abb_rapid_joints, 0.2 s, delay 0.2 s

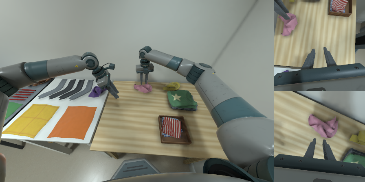R joints 79 22 -78 73 78 -95 46, 717 -134 135, -1 0 -100, 7 -100 0, 28. L joints 88 38 -90 110 -82 72 -16, 555 82 193, -6 -34 -94, -100 -5 8, 36. Torso joints 734. Base. Camera 136 -9 659, 68 -8 -73, -11 -99 0
T_ROB_R: MoveAbsJ [79.1,22.0,-78.3,73.4,78.1,-94.5,46.1], vmax, fine, tool0;
T_ROB_R: g_MoveTo 28.4;
T_ROB_L: MoveAbsJ [88.4,38.3,-89.6,109.8,-81.8,71.9,-16.2], vmax, fine, tool0;
T_ROB_L: g_MoveTo 36.1;
Set_torso [734.3];
Set_base [0.0,0.0,0.0];

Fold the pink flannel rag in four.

T_ROB_R: MoveAbsJ [77.0,19.7,-77.5,68.9,75.4,-93.0,61.2], vmax, fine, tool0;
T_ROB_L: MoveAbsJ [85.9,42.1,-87.9,110.5,-79.9,69.6,-23.6], vmax, fine, tool0;
Set_base [-0.2,0.1,0.0];
